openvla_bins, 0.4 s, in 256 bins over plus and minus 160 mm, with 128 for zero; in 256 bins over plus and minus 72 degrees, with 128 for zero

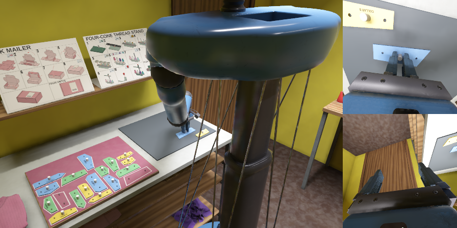R 466 -59 1545, -28 51 82, -86 26 -45, 94. L 86 101 1565, 2 89 46, -78 30 -55, 17. Base. Camera 846, -2 -89 -46

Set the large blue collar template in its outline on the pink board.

128 128 128 128 128 128 255 128 122 125 128 128 128 0 128 128 128
